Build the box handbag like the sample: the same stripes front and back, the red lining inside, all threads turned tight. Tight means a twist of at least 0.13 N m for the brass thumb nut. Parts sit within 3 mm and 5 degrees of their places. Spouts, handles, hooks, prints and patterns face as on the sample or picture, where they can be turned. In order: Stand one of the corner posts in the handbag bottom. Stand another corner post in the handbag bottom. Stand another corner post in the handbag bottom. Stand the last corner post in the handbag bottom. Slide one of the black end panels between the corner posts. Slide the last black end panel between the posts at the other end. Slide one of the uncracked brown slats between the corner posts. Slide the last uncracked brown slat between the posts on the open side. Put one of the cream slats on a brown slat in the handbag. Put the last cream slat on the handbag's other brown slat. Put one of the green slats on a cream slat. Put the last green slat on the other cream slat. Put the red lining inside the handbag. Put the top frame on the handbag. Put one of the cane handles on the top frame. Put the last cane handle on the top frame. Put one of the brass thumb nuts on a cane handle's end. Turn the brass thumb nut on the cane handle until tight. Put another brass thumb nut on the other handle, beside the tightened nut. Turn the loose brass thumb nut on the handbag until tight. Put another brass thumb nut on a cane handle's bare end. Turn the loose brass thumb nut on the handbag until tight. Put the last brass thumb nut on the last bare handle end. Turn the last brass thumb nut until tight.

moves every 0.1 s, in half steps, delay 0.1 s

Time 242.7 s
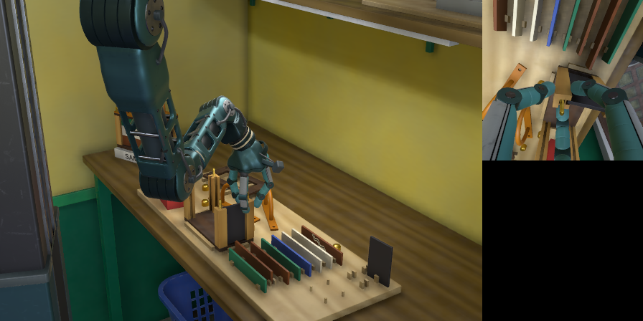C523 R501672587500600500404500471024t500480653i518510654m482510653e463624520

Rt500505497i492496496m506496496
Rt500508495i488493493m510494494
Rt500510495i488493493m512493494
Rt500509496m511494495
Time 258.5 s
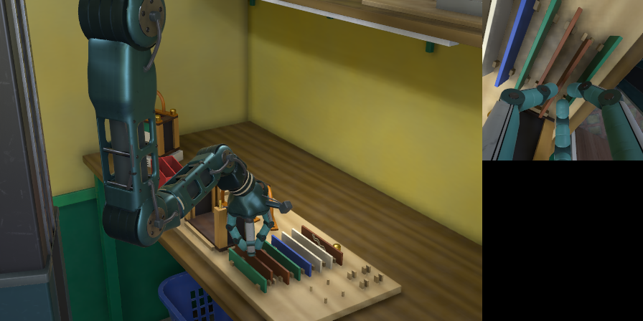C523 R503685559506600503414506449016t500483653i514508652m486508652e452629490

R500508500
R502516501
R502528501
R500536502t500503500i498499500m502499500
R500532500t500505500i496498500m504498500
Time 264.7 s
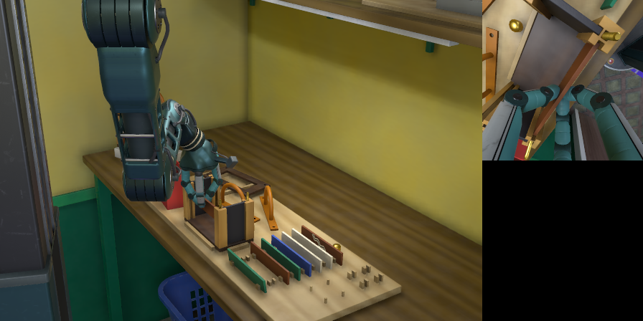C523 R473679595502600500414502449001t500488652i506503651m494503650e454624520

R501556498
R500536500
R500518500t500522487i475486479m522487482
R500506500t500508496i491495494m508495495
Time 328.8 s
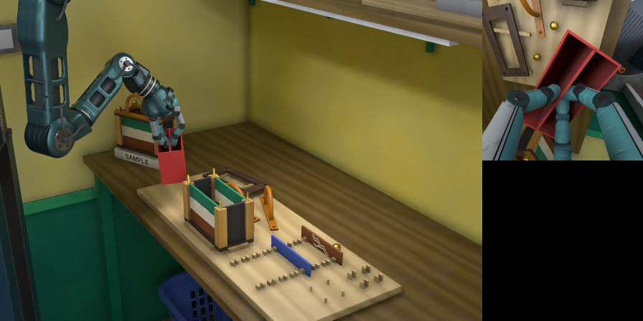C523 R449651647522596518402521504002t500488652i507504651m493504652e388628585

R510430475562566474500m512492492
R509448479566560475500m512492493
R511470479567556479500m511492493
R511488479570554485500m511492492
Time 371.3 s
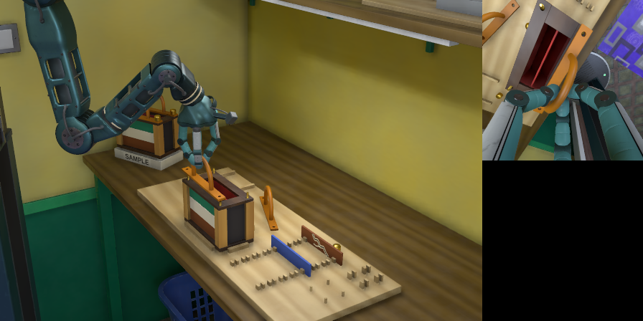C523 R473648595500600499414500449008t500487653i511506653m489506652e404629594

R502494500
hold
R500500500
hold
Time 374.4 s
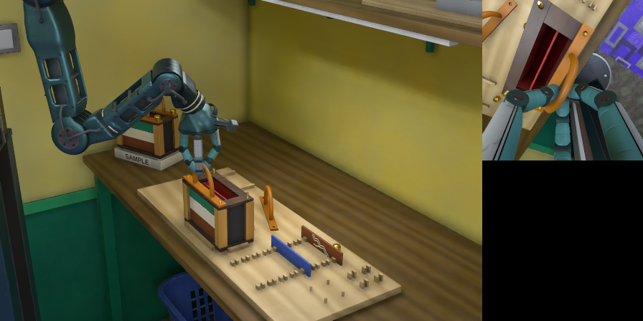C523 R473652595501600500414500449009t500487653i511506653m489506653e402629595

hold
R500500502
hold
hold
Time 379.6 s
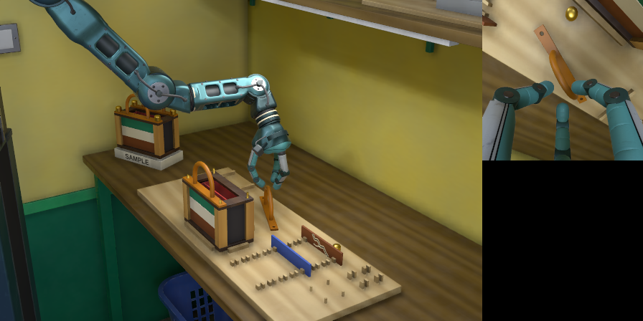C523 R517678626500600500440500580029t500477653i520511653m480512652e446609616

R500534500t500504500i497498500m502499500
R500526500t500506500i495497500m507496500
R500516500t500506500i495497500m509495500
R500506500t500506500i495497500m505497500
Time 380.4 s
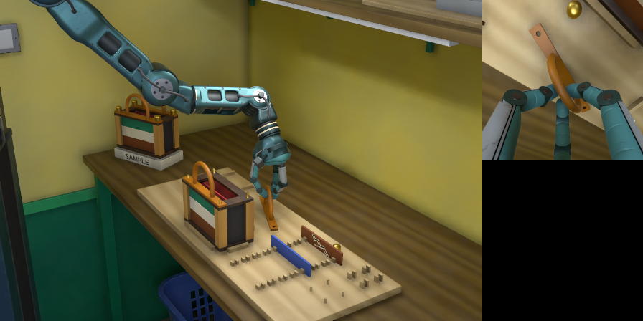C523 R517684626500600500440500580007t500488652i511506651m490506651e448607617

Rt500504498i495497497m505497497
Rt500499500i500500501m500500501
hold
R500498500t500498501i502501501m498501501
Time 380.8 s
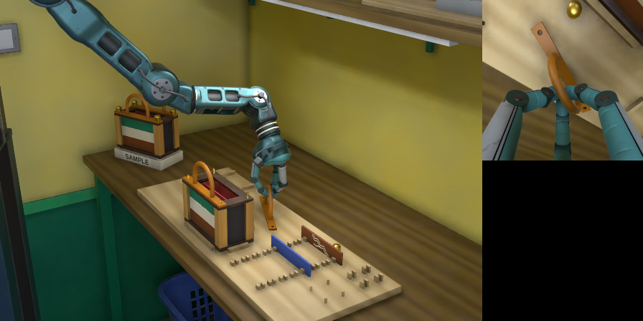C523 R517684626500600500440500580006t500488652i510506652m491505652e448607617

R500488500i501500500m499501500
R500474500
R495446497500498500500
R490422492500496500500
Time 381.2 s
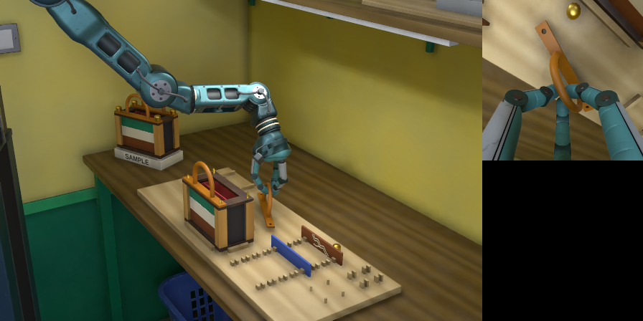C523 R517678625500600500440500580008t500488652i511506652m490506652e446610616

R477412483500490500500
R465410474500484500500
R454416466500478500500
R449420461500474502500
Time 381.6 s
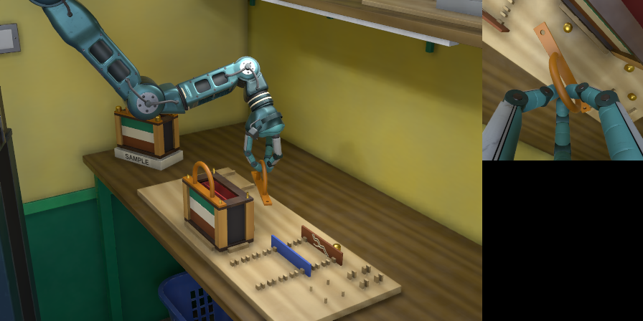C523 R510659620501600500431501573008t500488652i511506652m489506652e437616611

R446426458500474502500
R446432456498472500500
R444450456498472500500
R447470460500474502500
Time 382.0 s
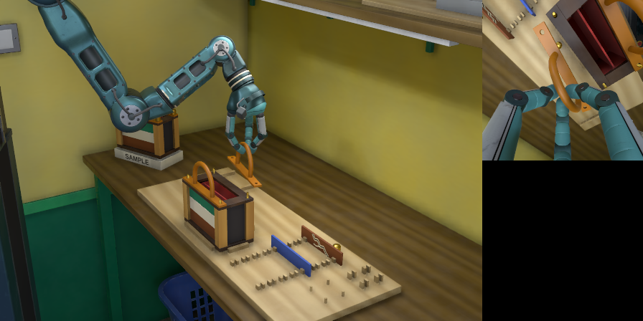C523 R498645611501600500418501557008t500488652i511506652m489506652e429621606

R462496470500480502500
R477512483500488502500
R490518492
R500518498
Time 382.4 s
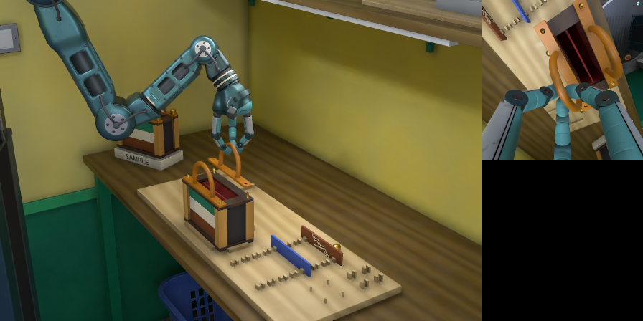C523 R492646607500600500413500549008t500488652i511506652m489506652e423624602

hold
hold
R500500500
hold
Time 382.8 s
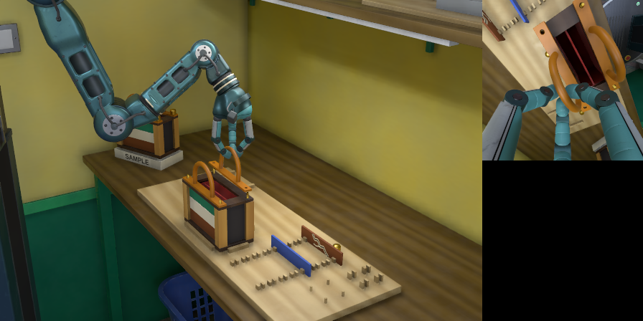C523 R492647607500600500413500549008t500488652i511506652m489506652e422624602

hold
hold
hold
R502502501500496500500
R502506501498494499500
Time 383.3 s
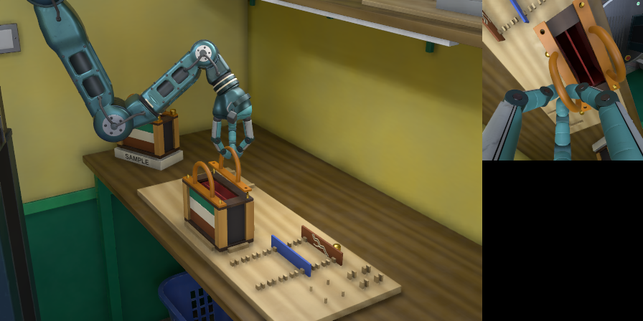C523 R493647607500600500412500548008t500488652i511506652m489506652e422624602

R502508501
R500508502500498500500
R500508500
R500510500
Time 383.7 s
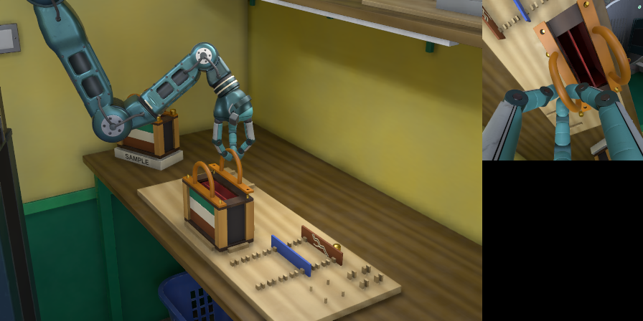C523 R493649607500600500411501546008t500488652i511506652m489506652e421625602

R500510500
R500508500
hold
hold
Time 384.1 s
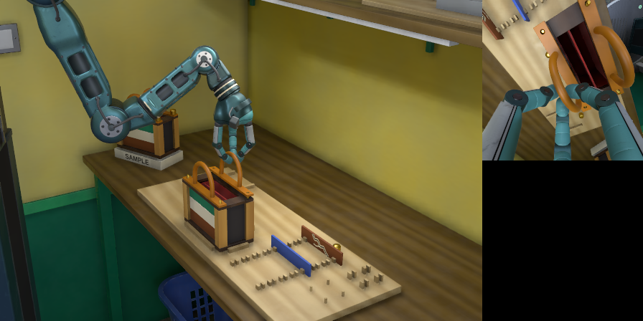C523 R493651607500600500411500546008t500488652i511506652m489506652e421625602

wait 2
R498502500
R498506499
R498508499500504500500
R498508499500506500500t500496500i503502500m497502500
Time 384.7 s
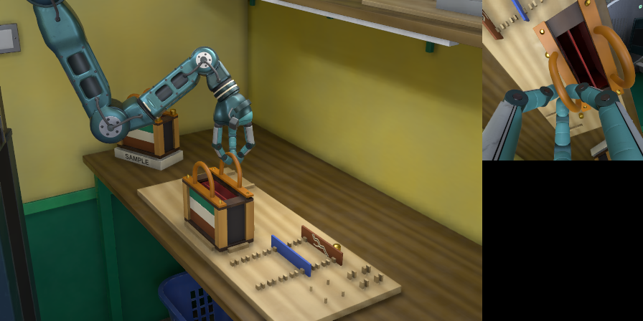C523 R493652607500600500411500547008t500488652i511506652m489506652e420625602

R495506497t500491500i508505500m492505500
R495506497
hold
hold
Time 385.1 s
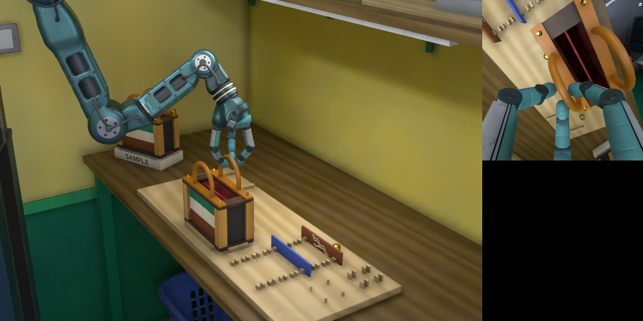C523 R492653606500600500413500549024t500480652i517510652m483510652e419625602

R500498500
hold
hold
hold
R500486500
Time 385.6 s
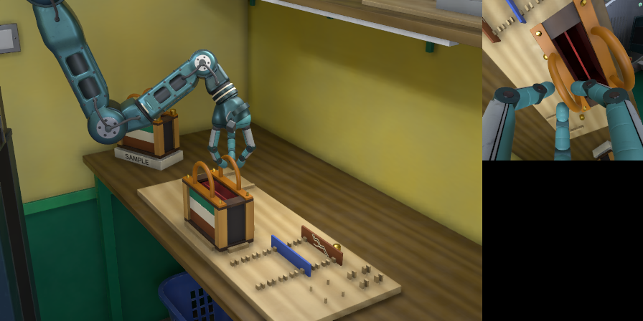C523 R492653606500600500413500549026t500479652i519511652m481511652e419625602

R500470500
R499456504
R495452514t500497500i502501500m498501500
R487468538
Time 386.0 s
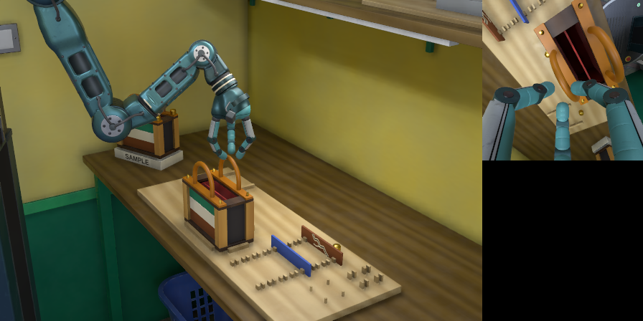C523 R491645608501600500413501549027t500478652i519511652m481511652e423624603

R477490564
R469514582
R468534588
R470552586
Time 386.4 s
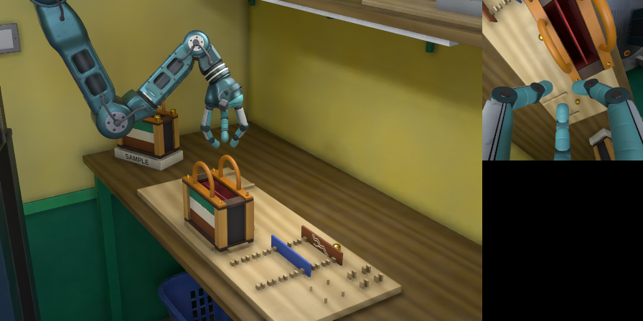C523 R486647624501600499413501549031t500476652i520512652m480512652e420624608

R472564579
R474570577
R473572575
R473572575
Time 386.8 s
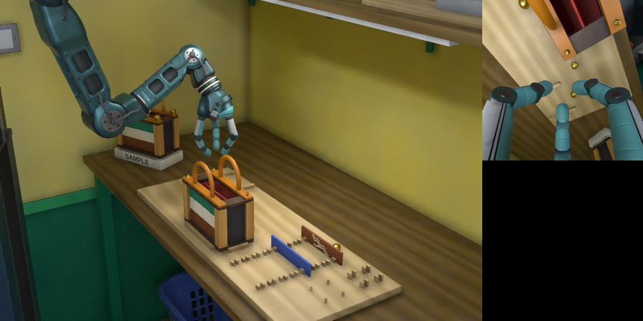C523 R480661641500600499413501549031t500476652i521512652m480512652e415625611

R473572575
R475572574
R477572572
R480574559
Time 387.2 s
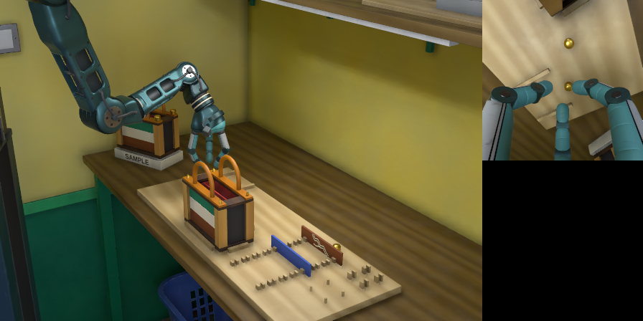C523 R474677656500600499413501549031t500476652i521512652m480512652e414624617

R484572545
R490554525
R496530509
hold
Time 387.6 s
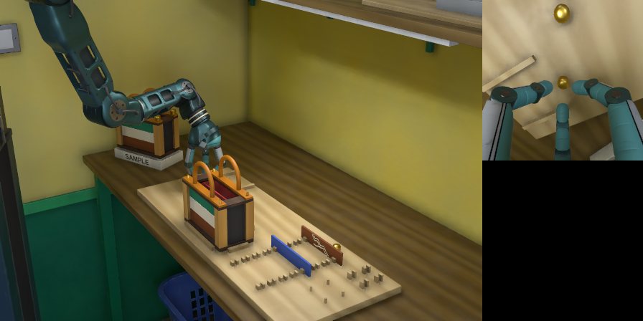C523 R472689663500600499413501549031t500476652i521512652m480512652e415623621

R500502498
hold
hold
R500506500500502500500
R500512498
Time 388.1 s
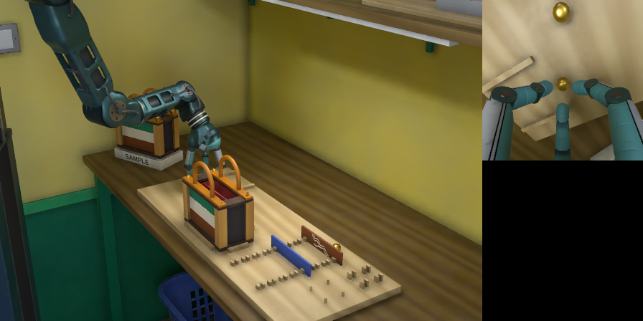C523 R472689663500600500413500549031t500476652i521512652m480512652e415623621

R501522498
R502530500t500502500i498499500m502499500
R500526500t500504500i496498500m504498500
R500516500
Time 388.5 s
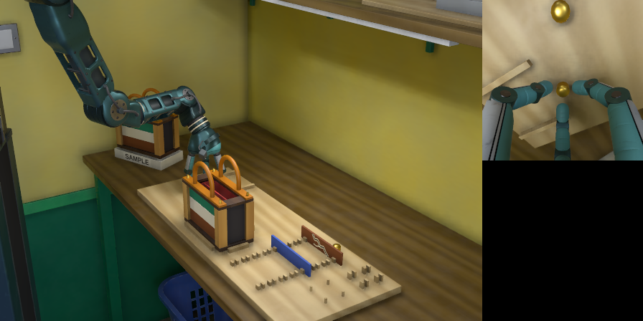C523 R472694663500600500413500549029t500477652i520511652m480511652e416622622

R500508500t500504500i496498500m504498500
Rt500504500i496498500m504498500
Rt500504500i496498500m504498500
Rt500504500i496497500m504498500
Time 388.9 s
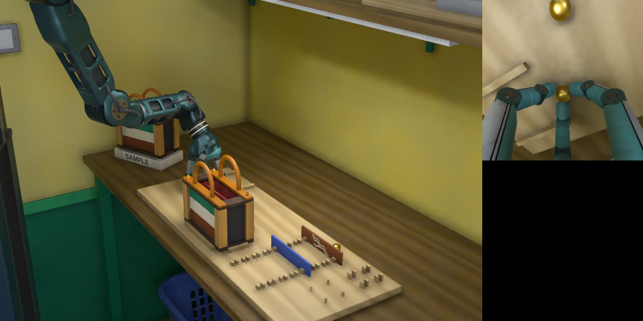C523 R472696663500600500413500549019t500482652i515509653m485509652e416622622

Rt500500501i499499500m501500500
Rt500502498i495497497m505497497
Rt500506497i491495495m509495495
Rt500508496i489493494m511494494
R500498500
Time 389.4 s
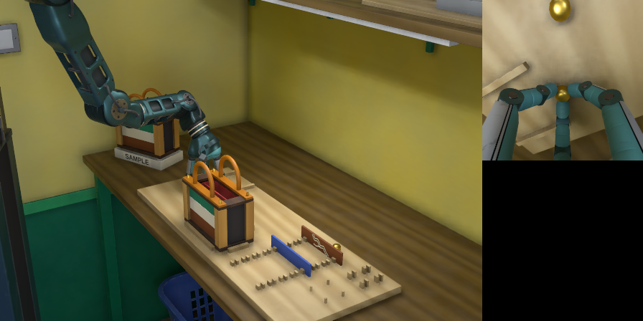C523 R472696663500600500413500549015t500484652i514508652m486508652e416622622

R500488500e500490500
R500472500e500474500
R500462500e500462500
R500462500e500458500
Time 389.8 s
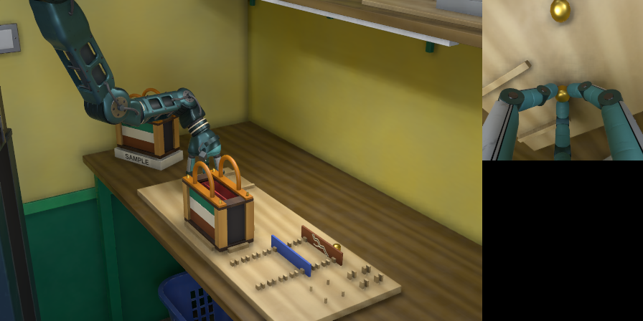C523 R472692663500600500413500549015t500484652i513508652m487508652e416618622

R500470500e500468500
Re500484500
hold
hold
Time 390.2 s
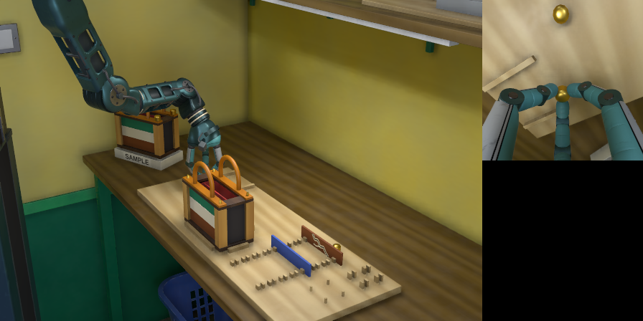C523 R472687663500600500413500549015t500484652i513508652m487508652e416613622

hold
hold
R501486489
R504470476
R507448455
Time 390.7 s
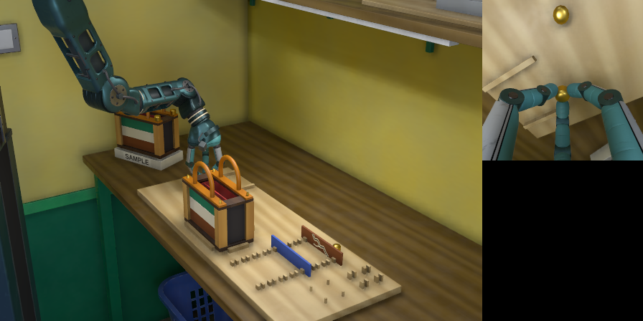C523 R472685661500600500413501549015t500484652i513508652m487508652e415614620

R509430436500502502500
R510422425
R512422423500502500500
R512422423
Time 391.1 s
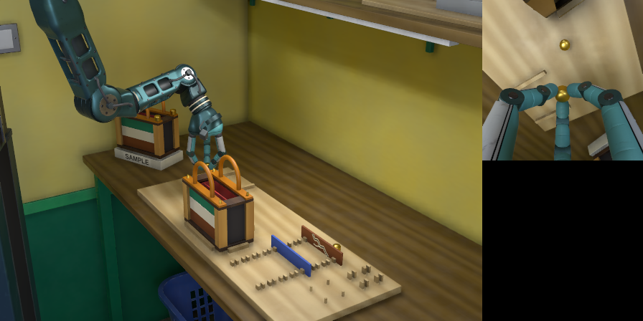C523 R474670648500600500413500550015t500484652i513508652m487508652e411618610

R512422425498504500500
R514424424
R514426422
R513428420500502500500
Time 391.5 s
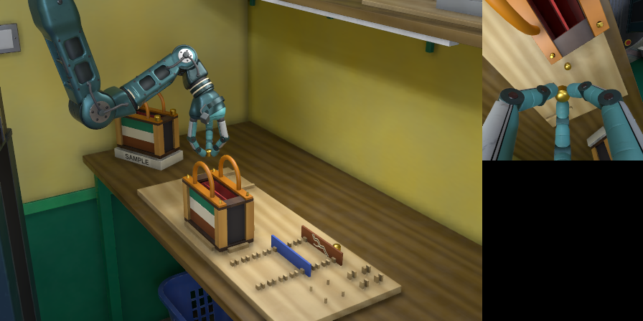C523 R477654631500600500414500552015t500484652i513508652m487508652e410618605

R514436414
R516458405498504500500
R516480399498504500500
R517492395
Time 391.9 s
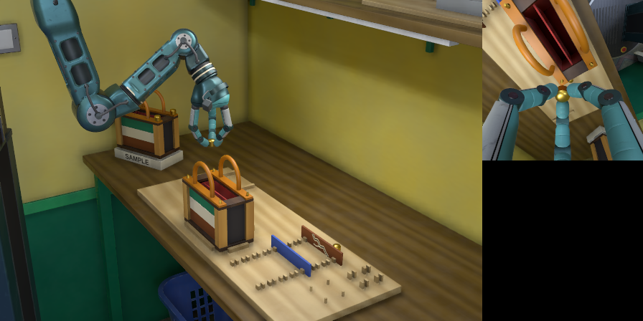C523 R480642612500600500416500554015t500484652i513508652m487508652e412618601

R519500392500502500500
R517510393498504500500
R516522399
R513540419498502499500
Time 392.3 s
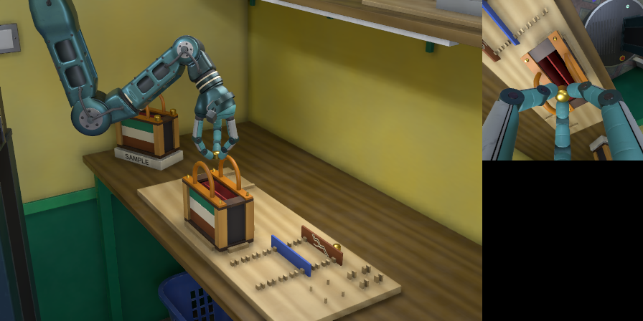C523 R484643589499600500417499555015t500484652i513508652m487508652e412619596

R508558442500502498500
R503564472i491494495m509493495
R500560492i491494495m509493495
R500544500i491494495m509493495
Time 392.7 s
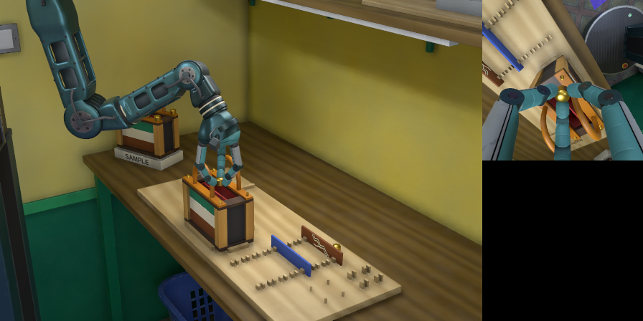C523 R485655578499600501417499556015t500484652i513508652m487508652e408619594

R499524502i491493495m509493495
R500510502i491493495m509493495
Ri491493495m509493495
Ri491493495m509493495
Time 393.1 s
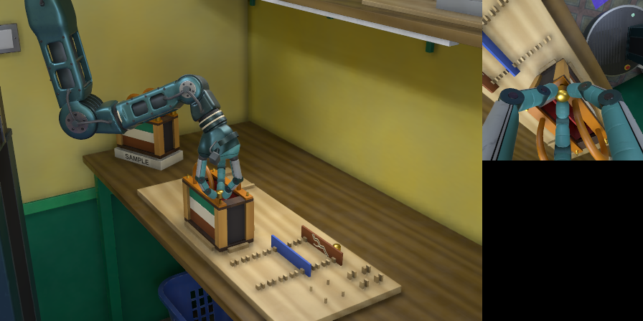C523 R485660578500600500417500556015t500484652i513508652m487508652e407619594

Ri491493495m509493495
Ri491493495m509493495
R498502500i491493495m509493495
R498506500i491493495m509493495
R498508499500502500500i491493495m509493495
R500508500i491493495m509493495
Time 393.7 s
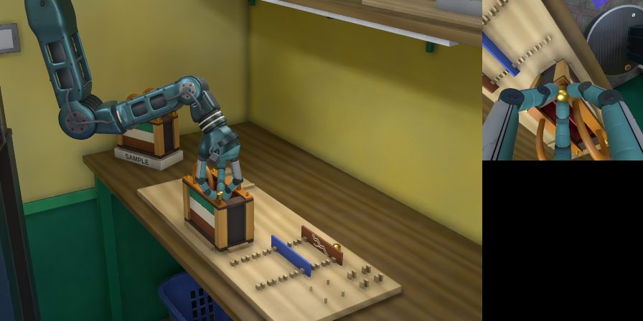C523 R485661578500600500417500556015t500484652i513508652m487508652e407620595

R500508500i491493495m509493495
R500508500i491493495m509493495
Ri491493495m509493495
Ri491493495m509493495
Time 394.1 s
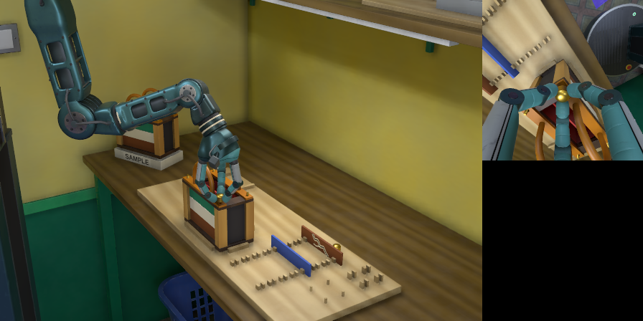C523 R485663578500600500418500557015t500484652i513508652m487508652e406620595

Ri491493495m509493495
Ri491493495m509493495
R500500500500504500500i491493495m509493495
R500500500500526500500i491493495m509492495
R500500500500554500500i491493495m509492495
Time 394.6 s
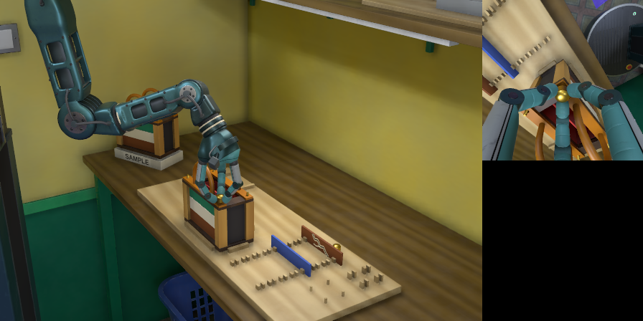C523 R485663578500600500420500560015t500484652i513508652m487508652e407619595

R500500500498576500500i491493495m509492495
R500500500498586500500i491493495m509492495
R500498500500584500500i491493495m508492495
R500498500500574500500i491493495m508492495
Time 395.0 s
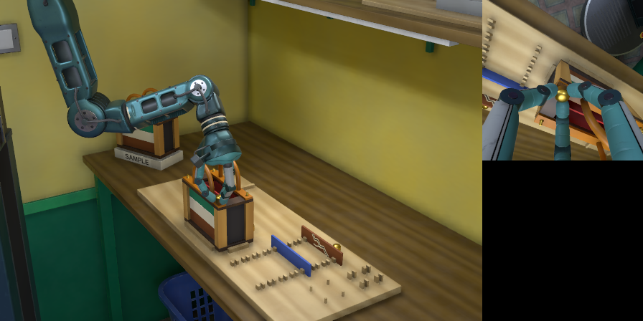C523 R485663578500600500464500593015t500484652i513508652m487508652e415618596

R500498500500546500500t500508496i491493495m508492495
Ri491493495m508492495
Ri491493495m508492495
Ri491493495m508492495
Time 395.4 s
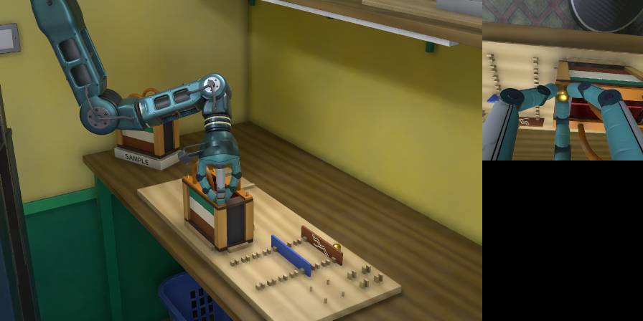C523 R485663578500600500491500600015t500484652i513508652m487508652e418617596

Rt500506497i493495496m506494496
Rt500502499i498498499m502498499
Rt500499500i501500500m499500500
Rt500499500i501501500m499501500
R500500500t500498500i501501500m498501500
Rt500498500i502501500m498501500
hold
Ri502501500m498501500
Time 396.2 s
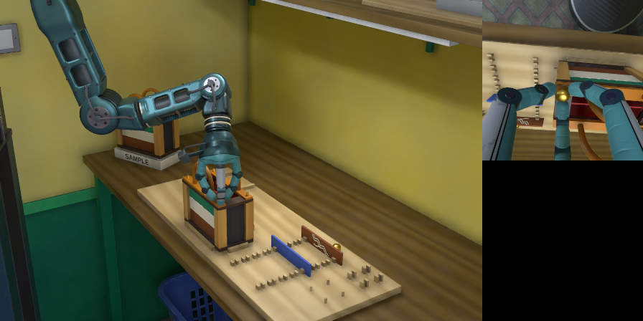C523 R485663578500600500490500600023t500480652i517510653m483510652e418617596

Rt500499500i502501500
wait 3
R500488498500470500500m499500500
R500476498500440500500t500502501i497498500m502499500
R498482499500428500500t500504501i495497500m504498500
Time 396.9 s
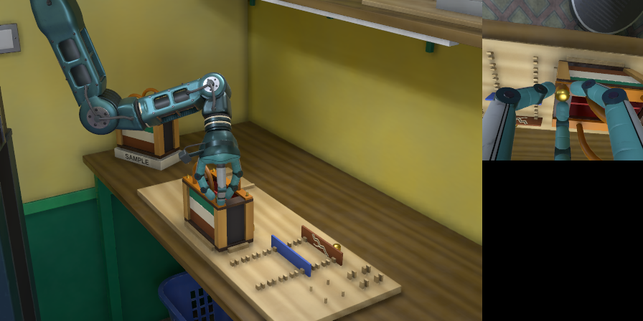C523 R485661578500600500476500597025t500480652i518510653m482510652e415618595

R498494499500426500500t500504500
R500500500500426500500t500502499i498499499m501499499
R500500500500428500500t500505498i494497497m505497498
R500504500500428500500t500502500i499499500m502499500
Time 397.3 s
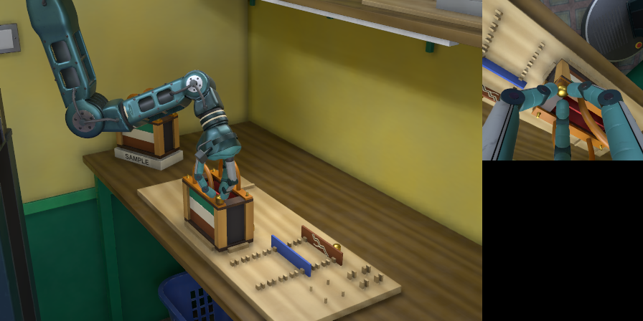C523 R485660578500600500429500570016t500484652i513508652m486508652e408619595

R500506500500440500500t500501499i498499499m502499499
R500508498500506500500t500504499i494497498m505497498
R498512499500576500500t500501500i499500500m501500500
R500510500500610500500t500503499i497498498m504498498
